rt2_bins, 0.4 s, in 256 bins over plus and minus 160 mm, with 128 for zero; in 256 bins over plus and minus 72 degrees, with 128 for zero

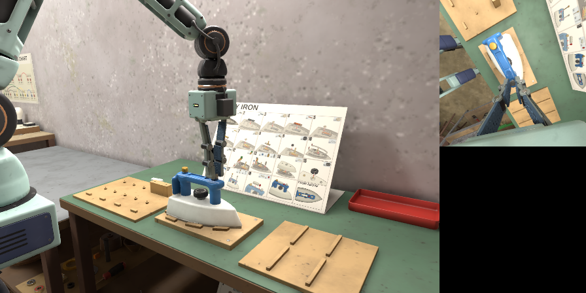R 429 -179 986, 0 0 -100, 99 -16 0, 13. Base. Camera -101 -629 1204, 75 62 -23, 63 -78 -2

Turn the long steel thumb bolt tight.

0 127 128 128 128 128 38 255 128 128 128
